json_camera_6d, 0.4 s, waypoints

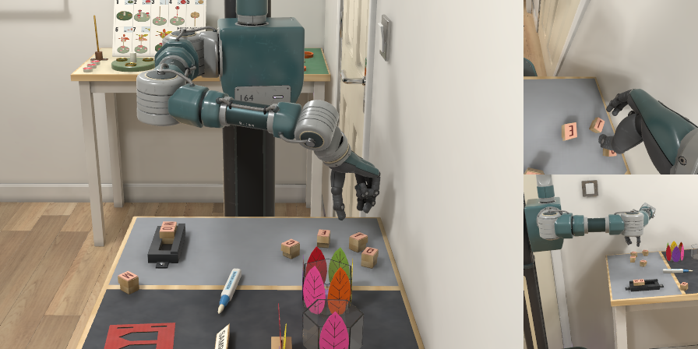R 182 69 1460, 6 96 29, 77 -23 60, 46, tips 15 16 124, 23 78 126, 6 78 125, -10 41 66, -22 39 60. Base. Camera 676, 0 -93 -36
{"arm": {"position": [0.182, 0.069, 1.460], "rotation": [-0.637, -0.188, 0.747, 0.769, -0.228, 0.598], "gripper": 0.046, "thumb": [0.015, 0.016, 0.124], "index": [0.023, 0.078, 0.126], "middle": [0.006, 0.078, 0.125], "ring": [-0.010, 0.041, 0.066], "little": [-0.022, 0.039, 0.060]}, "base": [0.000, 0.000, 0.000]}

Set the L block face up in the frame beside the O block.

{"arm": {"position": [0.199, 0.095, 1.469], "rotation": [-0.669, -0.167, 0.724, 0.740, -0.241, 0.628], "gripper": 0.046, "thumb": [0.015, 0.017, 0.124], "index": [0.023, 0.078, 0.125], "middle": [0.006, 0.077, 0.125], "ring": [-0.010, 0.040, 0.065], "little": [-0.021, 0.039, 0.060]}, "base": [0.000, 0.000, 0.000]}
